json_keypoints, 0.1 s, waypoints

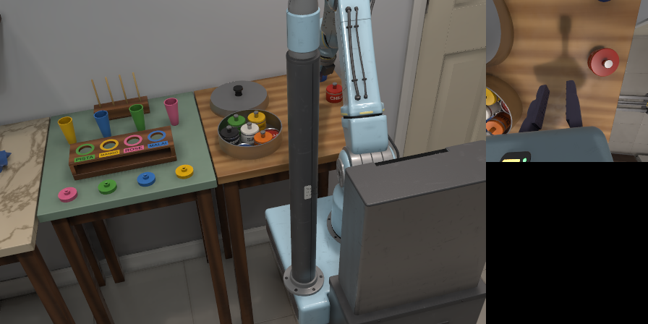R 601 -70 972, 36 8 -93, 21 -98 0, 28. Base. Camera -740 396 1798, 77 -12 -63, -21 -97 -8
{"arm": {"points": [558.8, -79.6, 1083.5, 596.5, -46.6, 971.9, 606.5, -94.0, 971.7]}, "base": [0.0, 0.0, 0.000]}

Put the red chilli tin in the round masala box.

{"arm": {"points": [572.3, -143.9, 1075.4, 612.0, -115.0, 963.2, 617.8, -163.2, 963.4]}, "base": [0.0, -0.3, 0.000]}
